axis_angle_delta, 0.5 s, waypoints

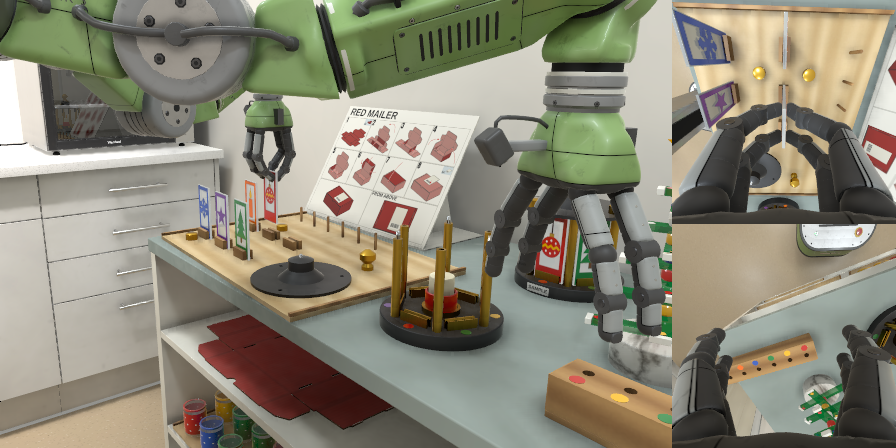R 485 -330 176, 0 0 -100, 0 100 0, 126, tips 18 -74 147, 18 74 147, -18 74 147, -18 -74 147. L 416 471 147, 1 0 -100, 96 28 1, 0, tips 18 7 146, 18 -8 145, -18 -7 146, -18 7 146. Base. Camera 145 -712 353, 32 91 -25, 94 -33 1

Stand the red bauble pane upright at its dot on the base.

right position: 0.0 -0.1 0.0; rotation: 0.06 -0.90 0.43 0.1
left position: 3.1 -7.4 5.0; rotation: -0.78 0.63 -0.01 0.4; thumb: 0.0 -1.2 -0.6; index: 0.0 1.7 -0.9; middle: 0.0 2.0 -1.1; ring: 0.0 -2.0 -1.0
base: 0.0 0.0 0.0
